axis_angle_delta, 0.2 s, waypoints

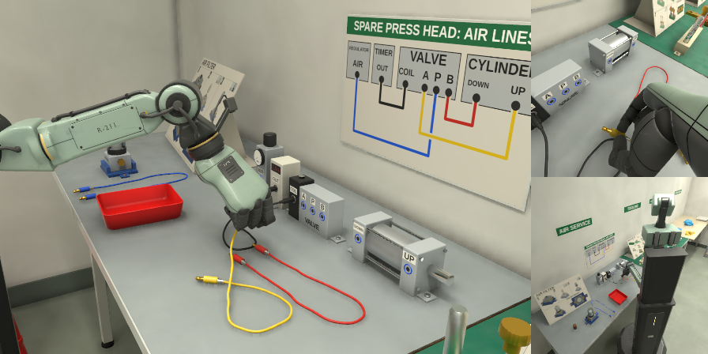R 473 184 58, -8 44 -89, 87 -41 -28, 0, tips 22 43 127, 25 66 130, 8 55 76, -13 51 67. Base. Camera 741 -623 455, -26 90 -34, 96 28 0

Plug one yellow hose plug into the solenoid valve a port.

position: 0.7 2.9 0.5; rotation: 0.25 0.07 -0.97 12.9; gripper: 0.0; thumb: 0.3 1.6 -0.9; index: 0.4 -1.6 -1.1; middle: 0.0 0.0 0.0; ring: 0.0 0.0 0.0
base: 0.0 0.0 0.0
